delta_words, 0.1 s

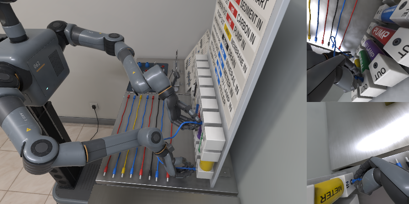R 127 713 391, 90 40 17, -23 77 -60, 2, tips 15 41 121, 25 58 124, 6 62 125, -13 54 121. L 142 517 467, 81 9 -58, 20 -97 12, 2, tips 13 -39 123, 24 -58 126, 6 -57 125, -13 -50 119. Base. Camera 791, -2 67 74, 100 3 0

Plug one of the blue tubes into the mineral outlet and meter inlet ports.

R right 15 down 2 away 1 tipaway 0 close 2t506525487i499484493m500489495r500500500 L right 2 up 1 near 1 tipaway 0 close 2t508469485i498524490m500512494r500500500 B500500500
